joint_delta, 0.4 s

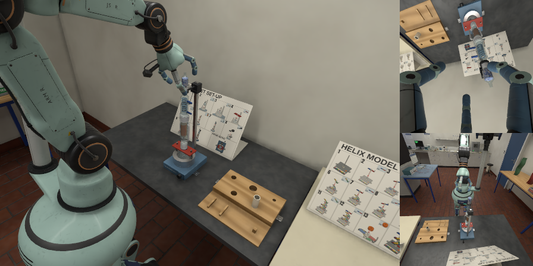R joints 0 -27 126 -2 44 -47, 351 -7 1208, 49 -3 -87, 58 75 30, 90, tips 0 -52 146, 45 26 146, -46 27 146. Torso joints 277. Base. Camera -209 -571 1551, 63 52 -58, 67 -74 5

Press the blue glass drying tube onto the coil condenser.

R554402587541412428501t500500500i501500500m500500500 B500500500
